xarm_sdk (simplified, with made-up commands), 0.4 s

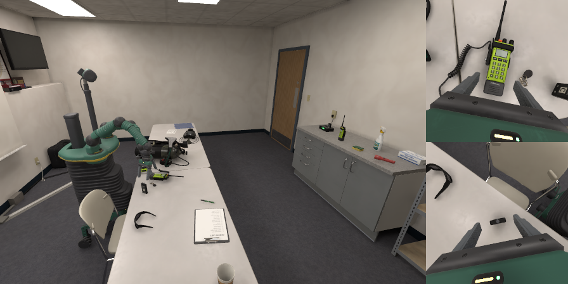R 478 -444 155, -22 -26 -94, -77 64 0, 85. L 541 -223 91, 33 -12 -94, -35 -94 0, 90. Base. Camera 756 -1997 1045, 19 91 -36, 98 -20 0
right.set_servo_cartesian([477.8, -443.8, 154.7, 179.9, -20.1, -129.7])
right.set_gripper_position(660)
left.set_servo_cartesian([540.5, -222.6, 91.0, -179.8, -20.5, -20.4])
left.set_gripper_position(693)
base.move(0.0, 0.0, 0.0)

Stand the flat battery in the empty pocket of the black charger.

right.set_servo_cartesian([478.1, -444.0, 154.4, 179.9, -20.0, -129.7])
left.set_servo_cartesian([537.8, -221.7, 97.9, -179.7, -20.1, -20.3])
